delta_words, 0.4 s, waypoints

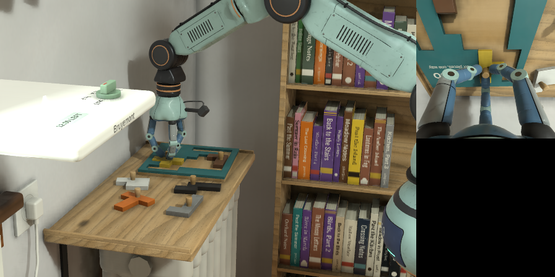R -94 567 1645, -1 100 -1, -67 -2 -74, 16, tips 0 -17 146, 15 8 146, -13 8 146. Camera 1443, 0 31 95, 100 -1 0

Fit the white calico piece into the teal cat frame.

R up 7 open 5t500497500i503502500m496502500
